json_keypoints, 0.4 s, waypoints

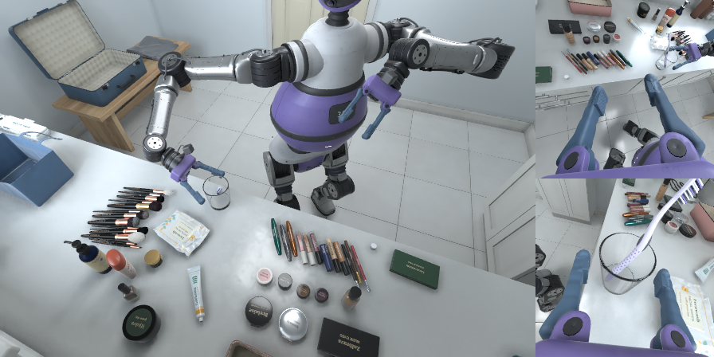R 278 -548 73, 67 59 -45, 66 -75 0, 100. L 411 -155 288, 25 -73 -64, -67 -60 43, 60. Camera 841 -570 771, -58 22 -78, 39 92 -3
{"right": {"points": [197.5, -618.7, 127.2, 238.2, -502.9, 73.3, 317.6, -592.3, 73.7]}, "left": {"points": [380.8, -67.5, 364.2, 384.0, -179.4, 305.3, 437.5, -131.1, 270.7]}}

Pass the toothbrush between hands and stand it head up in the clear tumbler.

{"right": {"points": [157.5, -654.8, 175.7, 198.0, -538.9, 121.7, 277.5, -628.2, 122.0]}, "left": {"points": [380.9, -66.5, 362.7, 383.5, -178.9, 304.9, 437.6, -131.4, 270.1]}}
